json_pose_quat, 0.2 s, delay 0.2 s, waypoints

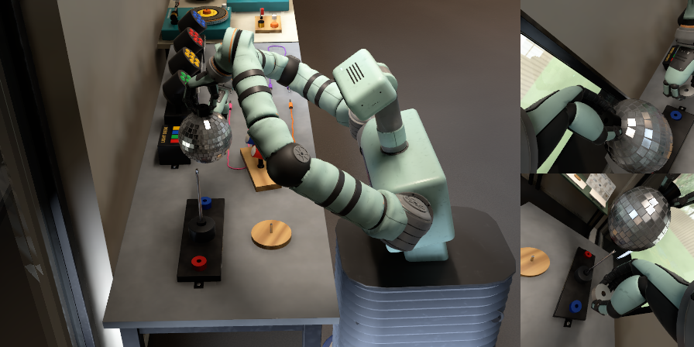R 528 -165 252, 0 0 -100, 43 90 0, 23, tips 14 21 104, 20 57 106, 4 56 105. L 554 -17 403, 1 -1 -100, -95 31 -1, 20, tips 13 -22 104, 20 -53 105, 6 -56 105. Base. Camera 428 1316 1149, 0 -82 -57, -100 2 -1
{"right": {"position": [0.528, -0.165, 0.252], "rotation": [0.002, -0.221, -0.975, -0.002], "gripper": 0.023, "thumb": [0.014, 0.021, 0.104], "index": [0.020, 0.057, 0.106], "middle": [0.004, 0.056, 0.105]}, "left": {"position": [0.554, -0.017, 0.403], "rotation": [0.001, 0.586, -0.810, 0.006], "gripper": 0.020, "thumb": [0.013, -0.022, 0.104], "index": [0.020, -0.053, 0.105], "middle": [0.006, -0.056, 0.105]}, "base": [0.000, 0.000, 0.000]}

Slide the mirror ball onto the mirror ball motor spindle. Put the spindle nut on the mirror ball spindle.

{"right": {"position": [0.545, -0.164, 0.201], "rotation": [0.001, -0.221, -0.975, -0.003], "gripper": 0.008, "thumb": [0.016, 0.042, 0.097], "index": [0.018, 0.045, 0.102], "middle": [0.005, 0.047, 0.101]}, "left": {"position": [0.577, -0.017, 0.393], "rotation": [-0.003, 0.590, -0.808, 0.005], "gripper": 0.006, "thumb": [0.016, -0.044, 0.096], "index": [0.018, -0.042, 0.101], "middle": [0.004, -0.045, 0.100]}}
